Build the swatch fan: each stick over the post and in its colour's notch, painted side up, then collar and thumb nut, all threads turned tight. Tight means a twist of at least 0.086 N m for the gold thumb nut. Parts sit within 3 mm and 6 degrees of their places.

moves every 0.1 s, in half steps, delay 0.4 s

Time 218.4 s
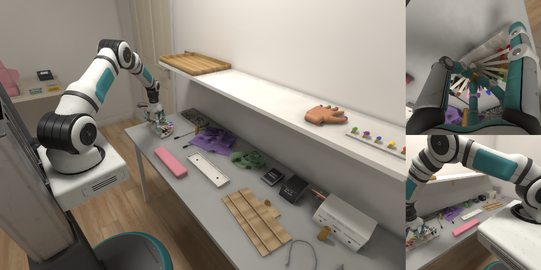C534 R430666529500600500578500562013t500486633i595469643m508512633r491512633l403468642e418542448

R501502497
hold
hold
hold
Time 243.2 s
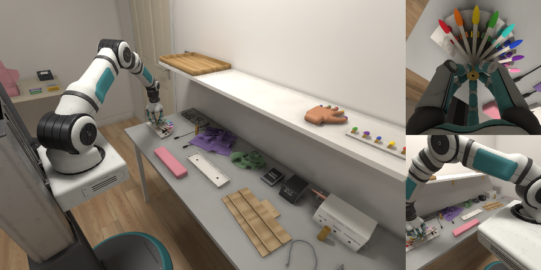C534 R430665529500600500545500411020t500483646i516494647m510514647r488516645l482494647e418542447

Rt500506497i488505493m495489494l513502493
R501500497500496500500t500503499i495502498m498495498r502498499l506501498
Rt500499500i500499500m500501500r500501500l500500501
R499500498502496499500l499500500
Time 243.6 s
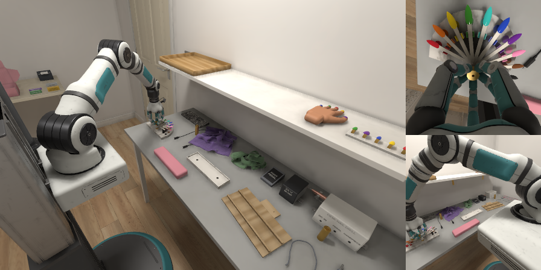C534 R430665529500600500513499401020t500483646i517495647m510514647r488516645l483494647e418542448

R499500498502492499500i501500500m501501500r499501500
R500500496500486500500t500499500i501500500l499499499
R500500496501470502500t500498500i502500500m501501500r499501500l498499500
R500498496501450502500t500495500i504499500m503503500r498503500l496498500
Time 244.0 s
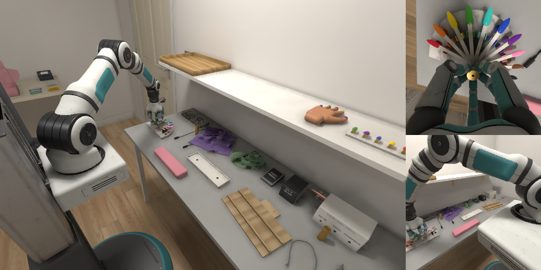C534 R430665529500600500514500401023t500481646i518494647m510515647r488517646l481494648e418542447

R501496497500426500500l497499500
R499496498500408500500r499501500
R498498497500400500500i502499499m502502499r500501500l498500499
R500498496500398500500r500500501l499500500
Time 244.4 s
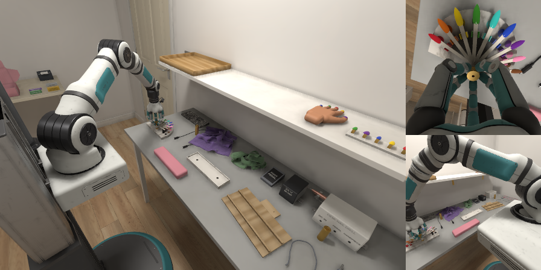C534 R430666529500600500536500407026t500479646i520494647m512517647r486518645l479493647e418542447

R501496497500396500500l499500500
R501496497500396500500
R501498497500396500500
R501498497500398500500
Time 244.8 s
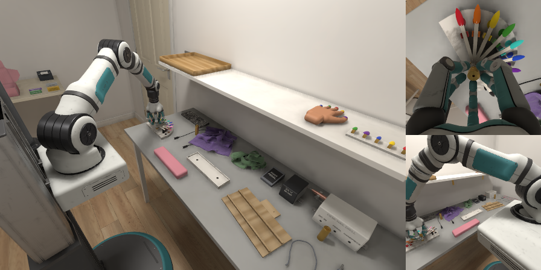C534 R430666529500600500588500453032t500476646i522493646m514519646r485519646l477492647e418542447

R499498498500398500500
R499496498501396502500
R501496497501396502500
R501498497500398500500
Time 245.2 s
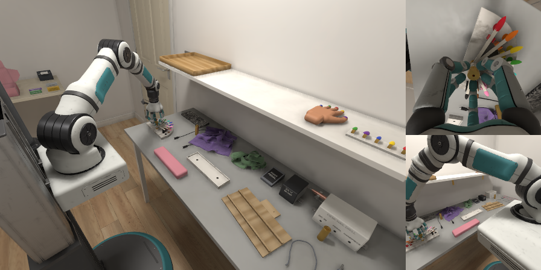C534 R430665529500600500596500528033t500476646i523493646m515520646r485520646l477492647e418542447

R501498497500398500500
R501498497500396500500
R501496497502396499500
R498498497502398499500
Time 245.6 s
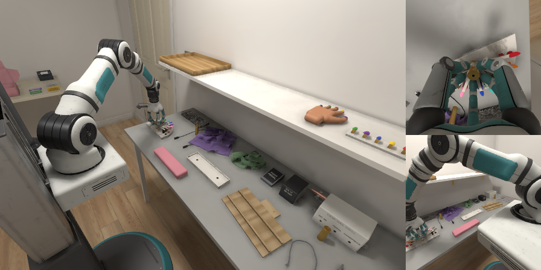C534 R430665529500600500549500587033t500476646i523493646m515520646r485519646l477492647e418542447

R498498497500398500500
R501498497500396500500
R501496497500396500500
R501496497500398500500
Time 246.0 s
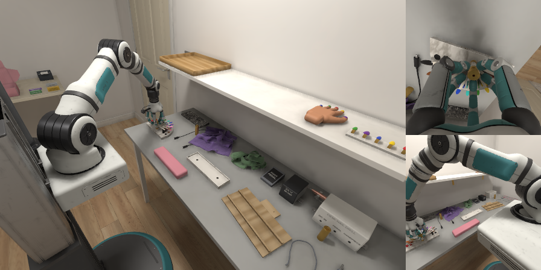C534 R430665529500600500475500597033t500476646i523493646m515520646r485519646l477492647e418541447

R499496498500398500500
R501498497500396500500
R501498497500396500500
R501498497502398499500
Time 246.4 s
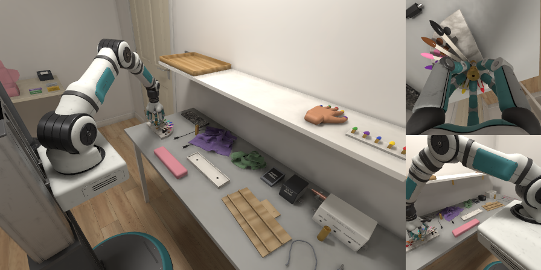C534 R430665529500600500414500552033t500476646i523493646m515520646r485519646l477492647e418542447

R500498496502398499500
R498496497500396500500
R499496498500398500500
R501498497500412500500
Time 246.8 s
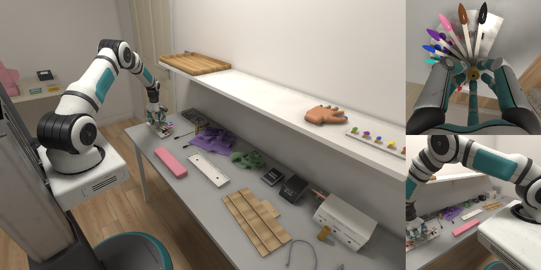C534 R430665529500600500403500478033t500476646i523493646m515520646r485519646l477492647e418542447

R501498497500432500500
R501498497500458500500
hold
hold
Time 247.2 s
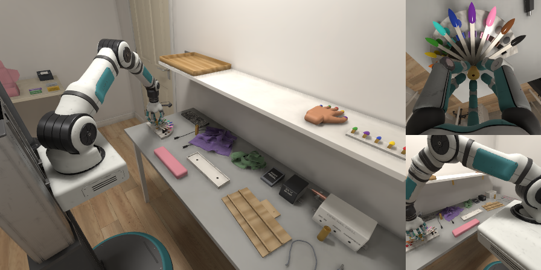C534 R430665529500600500442500418033t500476646i523493646m515520646r485519646l477492647e418542447

Rl501500500
Rt500503501i497501501m498498501r503497500l504501500
Rt500504501i496501501m498497501l505502500
Rt500504500m497497500r503496500l505502500
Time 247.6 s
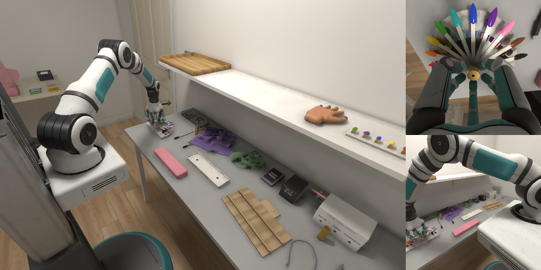C534 R430665529500600500458500409033t500476646i523493646m515520646r485519646l477492647e418542447

Rt500506500i494502500m496495500r503496500l506502500
Rt500506500i494502500m496495500r503496500l506502500
Rt500501500i494502500r500499500l501500500
Rt500503498i496501498m498497498r502497498l504501498
Rt500507496i491503494m495493495r505492495l510503494
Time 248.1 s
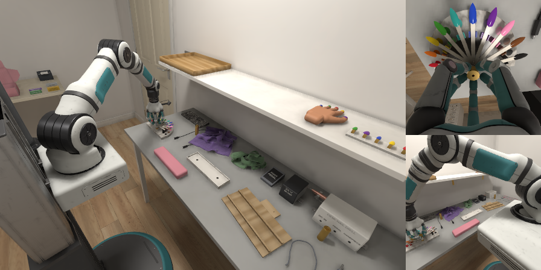C534 R430665529500600500458500409024t500480647i519494647m512517647r488516647l481494647e418542447

Rt500511494i488504491m493490492r508488492l515505491
Ri488504493m493490493r508489493l514505492
R500496496500516500500
R500496496500538500500
R500496496500564500500t500510495i487505493m493490493r507488493l514504492
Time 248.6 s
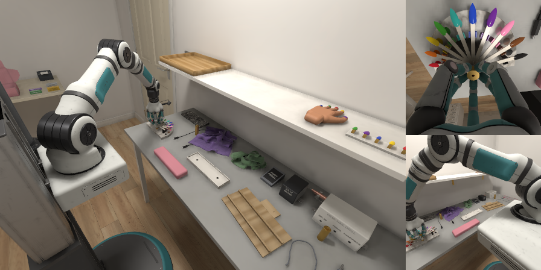C534 R430665529500600500458500409021t500481647i516494647m510515647r489515647l483494647e418542447

R500496496500588500500t500511495m492489493r507487493l515504492
R501496497500602500500
R501496497500604500500i487506493
R501496497500604500500
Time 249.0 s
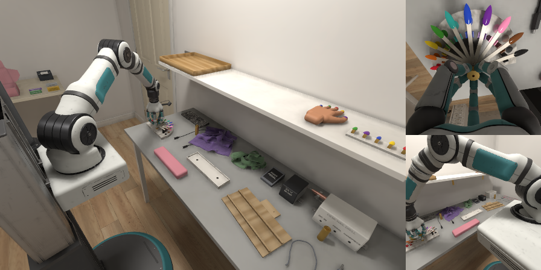C534 R430665529500600500441500419020t500482647i516494647m511514646r490515646l483495647e418542447

R499496498500604500500
R499496498500604500500
R499496498500604500500
R501496497500606500500
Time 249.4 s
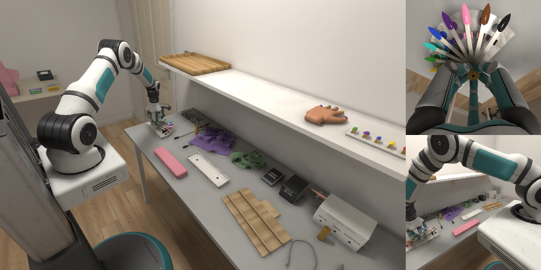C534 R430665529500600500402500480020t500482647i516494647m510515646r490515647l483495647e418542447

R501496497500606500500i487506492r506486492l515503492
R501496497500604500500
R501496497500604500500
R501496497500604500500
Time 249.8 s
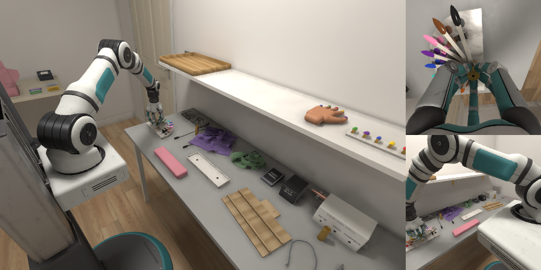C534 R430665529500600500416500555020t500482647i516494647m510515646r490515647l483495647e418542447

R501496497500604500500
R501496497502604499500
R501496497502604499500
R501496497500604500500
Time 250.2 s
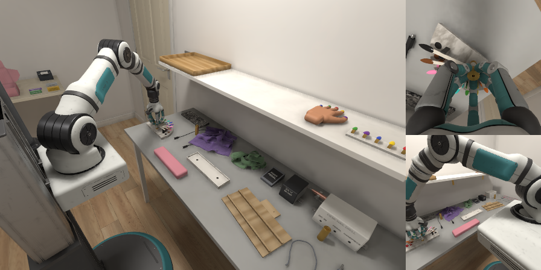C534 R430665529500600500479500598020t500482647i516495647m510515646r489515647l483494647e418542447

R501496497500604500500t500511494i487504492l514505492
R501496497500606500500
R501496497500606500500
R501496497500604500500
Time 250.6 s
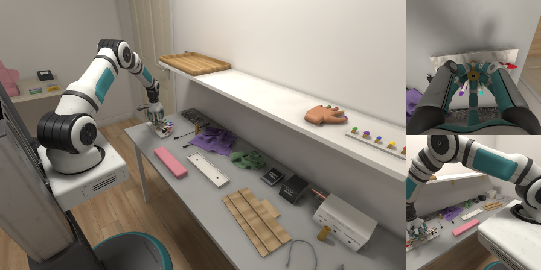C534 R430666529500600500553500585020t500482647i516495647m510515646r489515646l483494647e418542447

R501496497502604499500
R500496496502604499500
R500496496500604500500
R501496497500604500500
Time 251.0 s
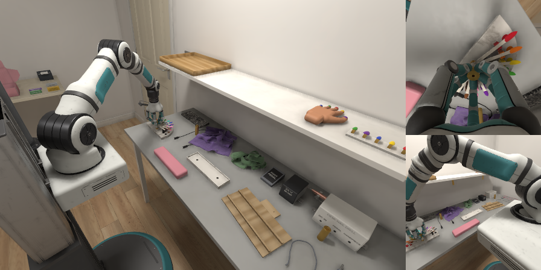C534 R430666529500600499598500522020t500482647i516494646m510515646r489515646l483495647e418542448

R500496496500604500500
R500496496502604499500
R500496496502596499500
R500496496500576500500
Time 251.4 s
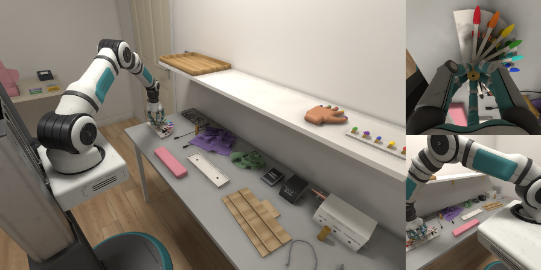C534 R430666529500600499585500447020t500482647i516494646m510515646r489515646l483495647e418542447

R501496497500550500500
R501496497500524500500
hold
hold
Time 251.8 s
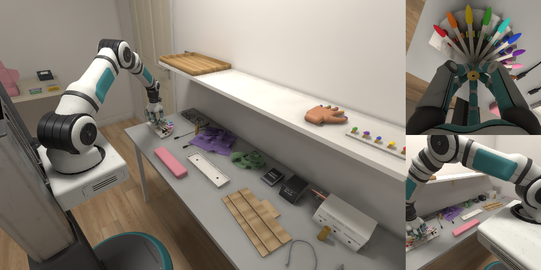C534 R430666529500600500529500404020t500482647i516494646m510515646r489515646l483495647e418542447

hold
Ri487505493m494489493r506486492
hold
R500494496
